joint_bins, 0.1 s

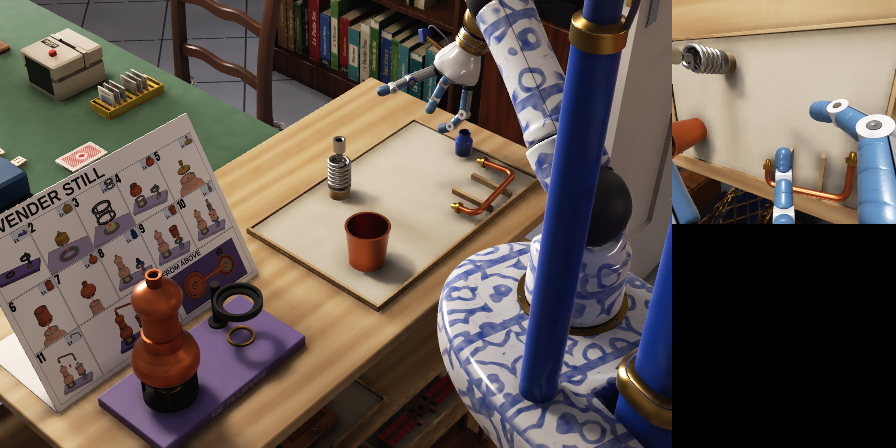R joints 2 52 -33 80 56 70 48, 603 -100 133, 13 42 -90, -16 -89 -44, 110, tips 0 -117 122, 31 18 147, -31 17 146. Torso joints 528. Base. Camera -781 841 1221, 68 -37 -63, -48 -88 0

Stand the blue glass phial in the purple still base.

134 137 124 117 134 132 135 197 128 128 128 128 128 128 128 128 128 128 128 128 128
